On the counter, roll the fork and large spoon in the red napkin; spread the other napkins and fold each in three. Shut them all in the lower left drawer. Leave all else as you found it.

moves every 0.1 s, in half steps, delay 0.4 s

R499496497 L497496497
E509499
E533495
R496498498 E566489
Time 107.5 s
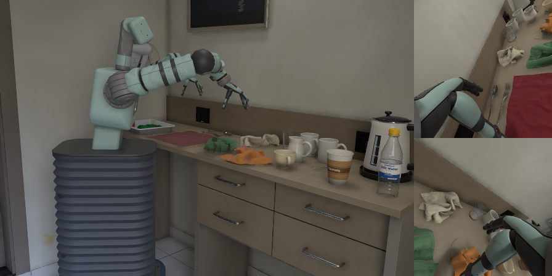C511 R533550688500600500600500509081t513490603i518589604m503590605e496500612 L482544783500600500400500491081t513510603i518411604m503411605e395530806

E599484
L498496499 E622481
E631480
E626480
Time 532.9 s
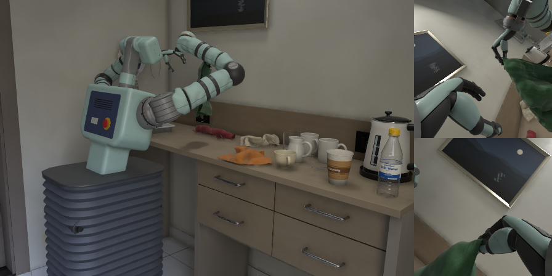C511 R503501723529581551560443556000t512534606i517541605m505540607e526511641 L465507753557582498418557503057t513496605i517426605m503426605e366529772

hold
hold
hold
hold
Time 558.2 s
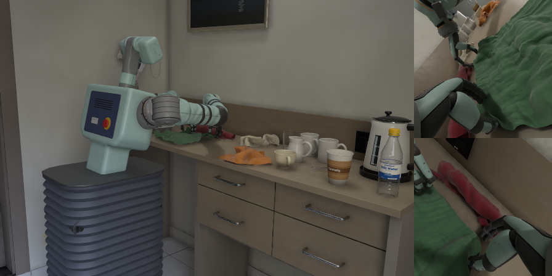C511 R511597760476597494566520573040t513513604i518566605m504566605e512557670 L476597792507599513412500548041t512488604i518434605m503434605e386555774

R520482475501496502500 L495462497
R516480476501492502500 L493462498498500501500e504478502
R506478482503482497500 L493470498
R498478489505472493500 L493478498497500503500
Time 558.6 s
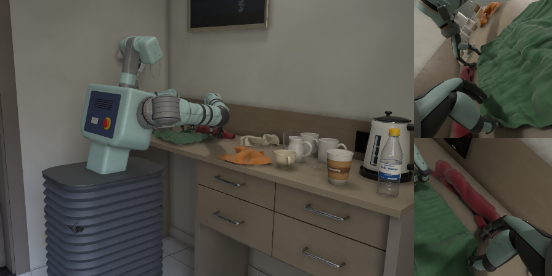C511 R514595757477597494566520573040t513513604i518566605m504566605e515557668 L476592792507599513412500548041t512488604i518434605m503434605e385553775

R492478494506466495500 L493482498496500501500
R490478495506464495500 L493484498496500501500
R490478495506464495500 L492484499497500503500
R489478496506466495500 L493484498497500503500
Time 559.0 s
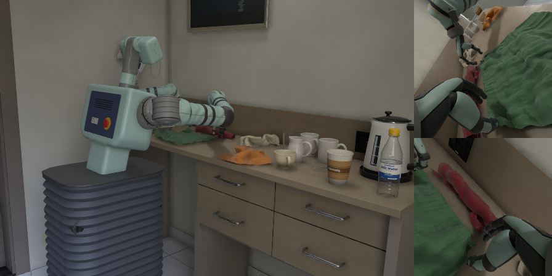C511 R516591753479598493556517581040t513513604i518566605m504566605e519557663 L474586792506599511412500548041t512488604i518434605m503434605e385549775

R490478495506466495500 L493484498497500503500
R490478495506466495500 L493484498497500503500
R490478495506466495500 L493484498496500501500
R490478495506466495500 L493484498496500501500
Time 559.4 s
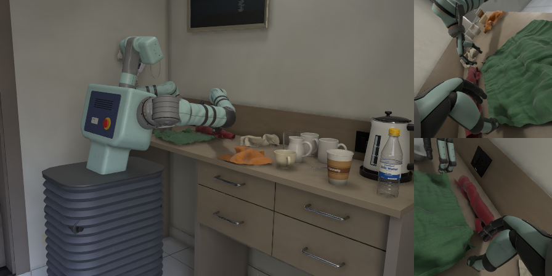C511 R514588753485599493535512593040t513513604i518566605m504566605e521557662 L473584793505600508412500548041t512488604i518434605m503434605e385548775

R490478495506466495500 L492484497497500503500
R489478494506464495500 L492484499497500503500
R489478494506464495500 L492484499497500503500
R490478495506466495500 L493484498497500503500
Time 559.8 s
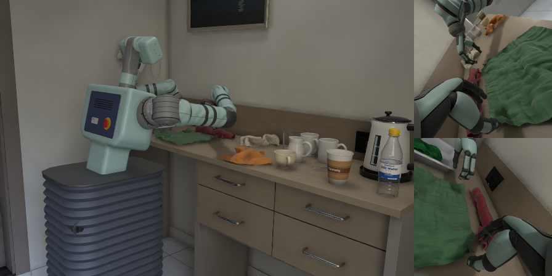C511 R512583753492599494506506600040t513513604i518566605m504566605e521557661 L471581793503600505413500548041t512488604i518434605m503434605e385546775

R490480495506470495500 L495486497496500501500
R490482495505474496500 L495488497496500501500
R493486495503480497500 L495490497
R496492495502488499500 L496492498
